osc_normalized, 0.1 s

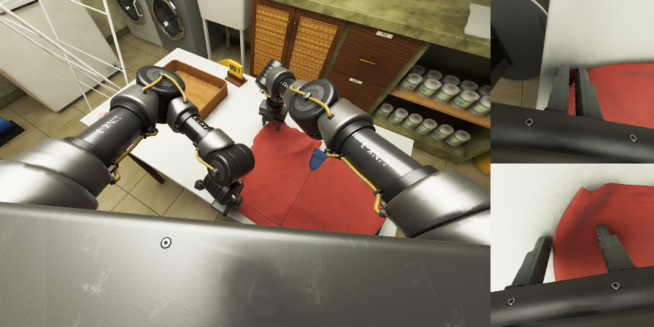R 658 -66 16, 7 -2 -100, -35 -94 0, 56. L 285 69 32, 8 -3 -100, 90 -43 9, 9. Base. Head 5 62. Camera 113 6 656, 47 4 -88, 9 -100 0

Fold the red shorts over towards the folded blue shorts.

[0.000, 0.000, 0.000, 0.000, 0.000, 0.000, 0.05, 0.000, 0.000, 0.000, 0.000, 0.000, 0.000, 0.91, 0.000, 0.000, 0.000, 0.000, 0.000]
